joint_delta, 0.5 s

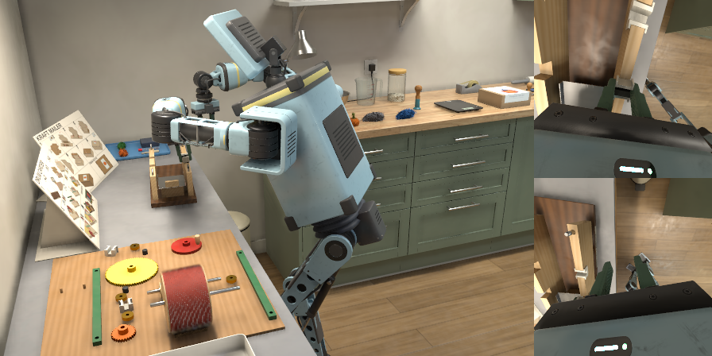R joints 133 47 -106 94 -77 87 81, 534 -276 1015, 0 0 -100, -58 -81 0, 38. L joints 117 3 -94 72 -81 81 13, 522 -63 957, -4 -14 -99, -82 -56 11, 26. Torso joints 426. Base. Camera -539 1640 1620, 36 -86 -36, -93 -37 -4

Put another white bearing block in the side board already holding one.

L497504498511497496506474 B500500500
